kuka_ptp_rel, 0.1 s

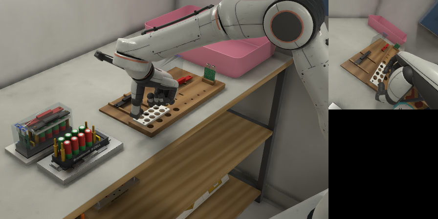R joints -28 29 92 -64 75 96, 669 168 838, 9 4 -100, 41 -91 0, 21, tips 24 37 155, 24 96 157, 9 62 104, -14 59 90, -30 55 82. Torso joints 393. Camera -343 787 1604, 70 -47 -54, -54 -84 4

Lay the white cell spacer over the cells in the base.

PTP_REL {A1 0.47, A2 -1.40, A3 1.71, A4 0.06, A5 -3.21, A6 -1.88}
GRIP(28.4)
SET_thumb({thumb_x -0.5, thumb_y -3.0, thumb_z 1.0})
SET_index({index_x -0.5, index_y 2.9, index_z 1.0})
SET_ring({ring_x 0.0, ring_y -1.0, ring_z 1.1})
SET_little({little_x -0.2, little_y 0.5, little_z 1.2})
